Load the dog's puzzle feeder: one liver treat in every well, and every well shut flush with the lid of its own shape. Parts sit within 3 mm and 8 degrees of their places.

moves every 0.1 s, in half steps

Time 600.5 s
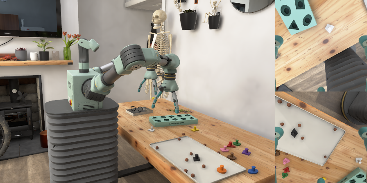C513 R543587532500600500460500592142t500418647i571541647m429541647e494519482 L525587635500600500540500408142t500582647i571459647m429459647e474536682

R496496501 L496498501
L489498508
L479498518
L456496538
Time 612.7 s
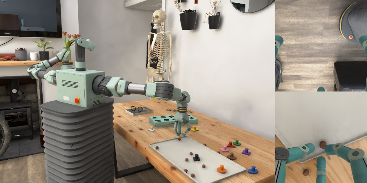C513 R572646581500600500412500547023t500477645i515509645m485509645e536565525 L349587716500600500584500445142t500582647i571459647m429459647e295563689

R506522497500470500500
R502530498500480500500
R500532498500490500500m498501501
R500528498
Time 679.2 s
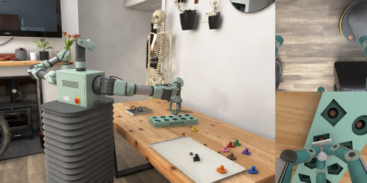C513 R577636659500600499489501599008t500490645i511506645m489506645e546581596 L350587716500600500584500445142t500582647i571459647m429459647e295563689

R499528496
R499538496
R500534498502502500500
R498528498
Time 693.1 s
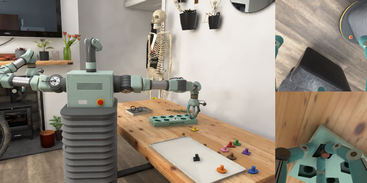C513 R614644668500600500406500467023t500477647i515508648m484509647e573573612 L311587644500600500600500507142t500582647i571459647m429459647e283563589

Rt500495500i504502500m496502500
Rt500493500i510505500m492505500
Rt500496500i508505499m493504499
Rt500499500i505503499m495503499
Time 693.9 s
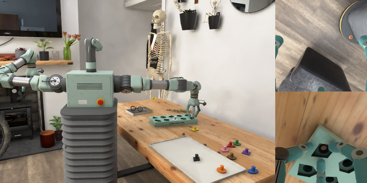C513 R614643667500600500406500467032t500476647i520512646m480512646e573571611 L311587644500600500600500507142t500582647i571459647m429459647e283563589

R464482423t500510496i487493494m512493494
R452486397t500504499i496498499m504498499e506428391
R444490386500500502500t500498501i503502501m498502501e497430389
R441494382m494504503e489438388
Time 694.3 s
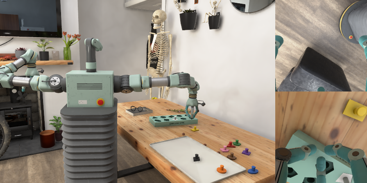C513 R607641652501600500406501467019t500481645i514508645m485509644e574560593 L311587644500600500600500507142t500582647i571459647m429459647e283563589

R441498380i505503502e484446393
R443498382m498501501
R443498382
R443500382
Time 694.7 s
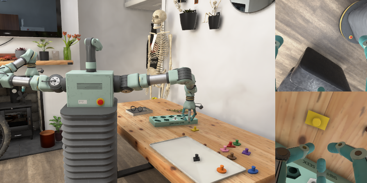C513 R596641631501600500406501467028t500477646i519511646m481511646e570550574 L311587644500600500600500507142t500582647i571459647m429459647e283563589

R443504384
R446510388e461474413
R452516399e462484423
R465520425e475498448
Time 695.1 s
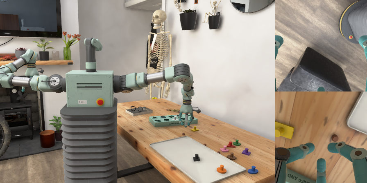C513 R587642612500600501406501467029t500477646i519511646m481511646e563544558 L311587643500600500600500507142t500582647i571459647m429459647e283563589

R478522453
R490514477
R496508490
hold
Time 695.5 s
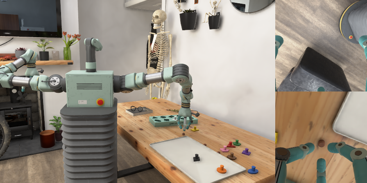C513 R584646606500600500406500467029t500477646i519511646m481511646e561544554 L311587644500600500600500507142t500582647i571459647m429459647e283563589

hold
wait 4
R502500500
hold
hold
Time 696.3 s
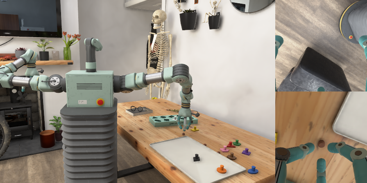C513 R584646606500600500406500467029t500477646i519511646m481511646e561545554 L311587644500600500600500507142t500582647i571459647m429459647e283563589

hold
R504504499
R511512502
R511530504
R509542505
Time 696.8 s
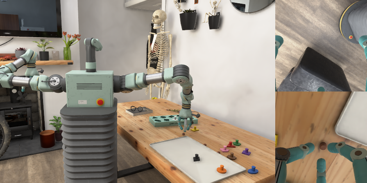C513 R585648606500600500406500467029t500477646i519511646m481511646e562546556 L311587644500600500600500507142t500582647i571459647m429459647e283563589

R504542501
R502530500
hold
R500504498
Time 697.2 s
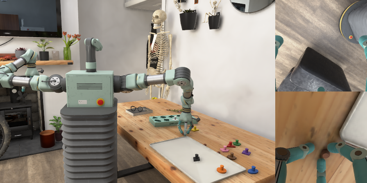C513 R586655607500600500406500467029t500477646i519511646m481511646e564550558 L311587644500600500600500507142t500582647i571459647m429459647e283563589

hold
hold
Ri498499500m502499500
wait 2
Ri498499500m502499500
Rm502499500
Ri498499500
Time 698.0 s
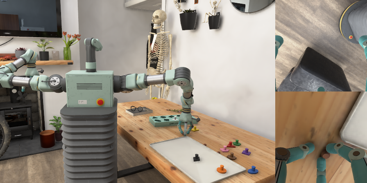C513 R586655607500600500406500467025t500477646i517510646m483510646e564550558 L311587644500600500600500507142t500582647i571459647m429459647e283563589

Rm502499500
Ri498499500m502499500
hold
Rm502499500
Ri498499500m501498500
hold
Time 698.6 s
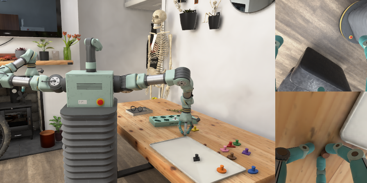C513 R586655607500600500406500467023t500477646i515509647m485508647e564550558 L311587644500600500600500507142t500582647i571459647m429459647e283563589

hold
R500486498i499499500m502500500
R502472502
R507450519m502501500
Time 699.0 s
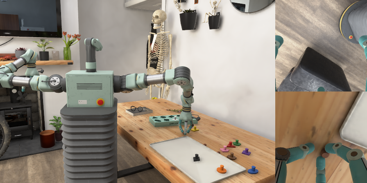C513 R586652607500600500406500467022t500477646i516508647m485508647e564549558 L311587644500600500600500507142t500582647i571459647m429459647e283563589

R511436543
R521440574e515494540
R527454597e527510564
R534470612e534524579
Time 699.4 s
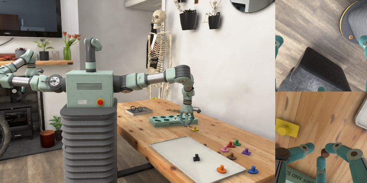C513 R589643618500600500406500467022t500477646i516508647m485509647e566547563 L311587643500600500600500507142t500582647i571459647m429459647e283563589

R535480618e534528590
R535488618e533540596
R533494618500500500500
R534496616
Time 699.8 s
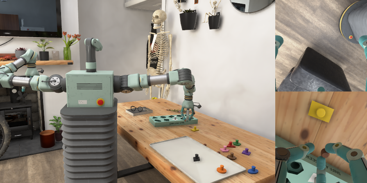C513 R596641642499600500406499467022t500477646i516508647m485509647e572553580 L311587644500600500600500507142t500582647i571459647m429459647e283563589

R534498616
R535498618
R535498618
R535498618
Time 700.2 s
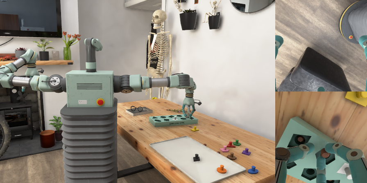C513 R603641663499600500406499467022t500477646i516508647m485509647e574563599 L311587644500600500600500507142t500582647i571459647m429459647e283563589

R534500616
R532504612
R528506601
R519512572
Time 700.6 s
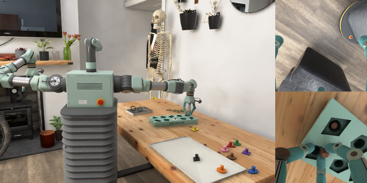C513 R609642682498600500406498467022t500477646i516508647m485509647e570576622 L311587644500600500600500507142t500582647i571459647m429459647e283563589

R511514541
R504510513
hold
R502498498
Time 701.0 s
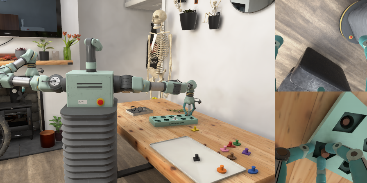C513 R609644686499600500406499467022t500477646i516508647m485509647e567579630 L311587644500600500600500507142t500582647i571459647m429459647e283563589

hold
hold
R498496500
hold
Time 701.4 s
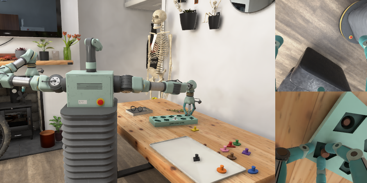C513 R610644686500600500406500467022t500477646i516508647m485509647e567579630 L311587644500600500600500507142t500582647i571459647m429459647e283563589

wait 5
R498496498
hold
hold
Ri499500500m501500500
Ri499500500m501500500
Rt500498500i501501500m499501500
Rt500497500i503502500m497502500
Rt500495500i504502500m496502500
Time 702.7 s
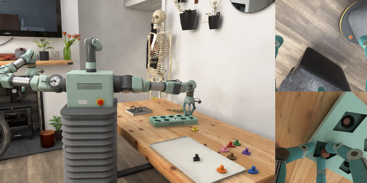C513 R610644686500600500406500467024t500476646i516508648m484509648e567579630 L311587644500600500600500507142t500582647i571459647m429459647e283563589

Rt500493500i509505499m491505499
Rt500496500i507505499
Rt500500501m495503499
R499494496t500504500i498500500m502499500
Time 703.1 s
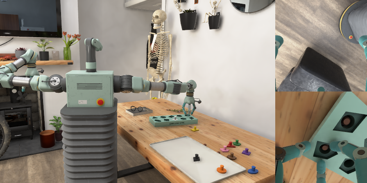C513 R610644686500600500406500467040t500470647i524514647m476514647e567579630 L311587644500600500600500507142t500582647i571459647m429459647e283563589

R499486492t500505500m503498500
R499478480t500504498i494497498m506497498
R497476450t500511496i485492494m514492494
R498478417t500504499i495497498m505497498
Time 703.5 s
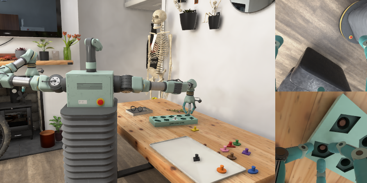C513 R609642683500600500406500467026t500477645i518510645m483510645e569577625 L311587644500600500600500507142t500582647i571459647m429459647e283563589

R499484389t500507498i492495497m508495497
R499488374t500495502i508504503m492504503
R496492371t500495502e516422382
R496494371e506426391
